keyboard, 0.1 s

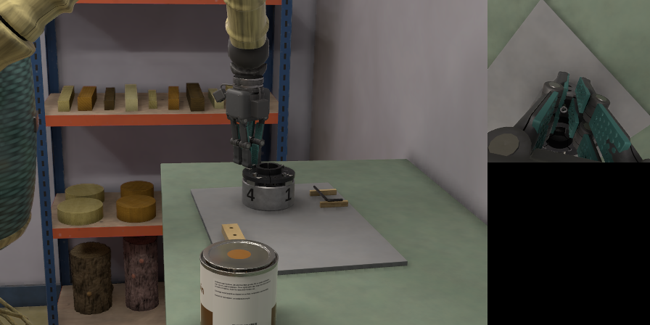R 14 421 1459, 0 100 0, 77 0 63, 12. Base. Camera 517, 0 29 96, 100 -2 0

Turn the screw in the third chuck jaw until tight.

> a2 s4 q12
